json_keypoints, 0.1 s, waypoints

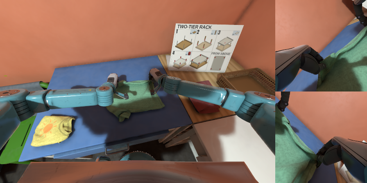R 598 -90 824, 38 12 -92, 87 28 40, 0, tips 14 44 122, 21 52 125, 4 53 125. L 552 131 832, 40 3 -91, -91 -6 -40, 0, tips 17 -44 122, 21 -57 125, 4 -52 123. Base. Head 0 55. Camera 155 0 1315, 57 0 -82, 0 -100 0
{"right": {"points": [552.4, -104.7, 933.9, 588.9, -93.0, 819.7, 606.4, -87.4, 827.6], "thumb": [14.0, 44.1, 122.4], "index": [21.1, 51.6, 125.2], "middle": [4.0, 52.7, 124.7]}, "left": {"points": [503.2, 127.8, 942.1, 542.4, 130.7, 828.3, 560.7, 131.9, 836.4], "thumb": [17.4, -43.6, 121.9], "index": [21.0, -56.6, 125.4], "middle": [4.4, -52.4, 123.1]}, "base": [0.0, 0.0, 0.000], "head": [-0.001, 0.959]}

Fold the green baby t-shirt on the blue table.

{"right": {"points": [508.0, -115.3, 913.4, 563.2, -97.4, 807.9, 579.1, -92.3, 818.9], "thumb": [19.6, 72.0, 107.3], "index": [19.2, 30.2, 114.1], "middle": [4.8, 42.4, 119.1]}, "left": {"points": [452.6, 119.2, 918.1, 510.1, 123.4, 812.3, 526.7, 124.5, 823.3], "thumb": [19.1, -69.7, 107.8], "index": [19.5, -33.3, 114.0], "middle": [4.5, -45.7, 119.8]}, "base": [0.1, 0.0, 0.000], "head": [-0.015, 0.956]}
